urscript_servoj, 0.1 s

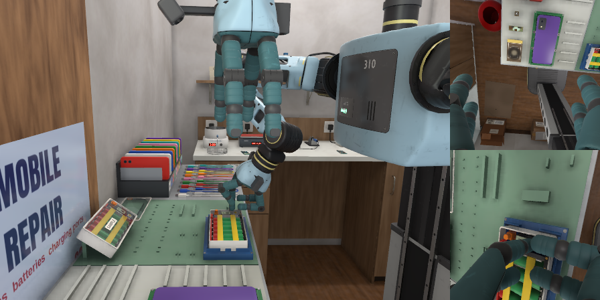R joints 98 25 -128 136 -129 89 120, 354 -141 53, 47 -28 -84, -88 -6 -48, 0, tips 1 4 131, 19 13 105, -19 12 105, -19 -12 105. L joints 119 62 -93 113 -68 105 -37, 402 251 315, 0 0 -100, 0 -100 0, 112, tips 19 66 131, 19 -66 131, -19 -66 131, -19 66 131. Torso joints 786. Base. Camera 467 616 351, -12 -97 -20, -99 12 1
servoj([1.7178, 0.4331, -2.2256, 2.3689, -2.2539, 1.5587, 2.0858]) # right
rq_move(255) # right
set_thumb([0.001, 0.004, 0.131]) # right
set_index([0.019, 0.013, 0.105]) # right
set_middle([-0.019, 0.012, 0.105]) # right
set_ring([-0.019, -0.012, 0.105]) # right
servoj([2.0784, 1.0888, -1.6236, 1.9693, -1.1933, 1.8406, -0.6454]) # left
rq_move(0) # left
set_thumb([0.019, 0.066, 0.131]) # left
set_index([0.019, -0.066, 0.131]) # left
set_middle([-0.019, -0.066, 0.131]) # left
set_ring([-0.019, 0.066, 0.131]) # left
set_torso([0.786])
set_base([0.000, 0.000, 0.0000])

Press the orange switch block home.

servoj([1.7631, 0.4651, -2.2226, 2.3044, -2.2259, 1.4937, 1.9926]) # right
set_thumb([0.001, 0.001, 0.132]) # right
set_index([0.019, 0.013, 0.106]) # right
set_middle([-0.019, 0.013, 0.106]) # right
set_ring([-0.019, -0.013, 0.106]) # right
servoj([2.0763, 1.0888, -1.6249, 1.9692, -1.1950, 1.8386, -0.6460]) # left
set_base([0.000, 0.000, -0.0003])
